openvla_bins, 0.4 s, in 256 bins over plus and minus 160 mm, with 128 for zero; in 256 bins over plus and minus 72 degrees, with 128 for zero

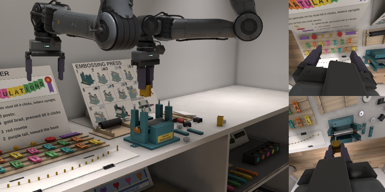R 4 -38 1176, 0 98 20, 72 -14 68, 25. L -338 -67 1128, -8 96 27, 88 -6 46, 94. Base. Camera 413, 1 -98 -20

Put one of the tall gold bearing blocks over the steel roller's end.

114 162 122 128 128 128 1 128 128 128 128 128 128 255 128 128 128
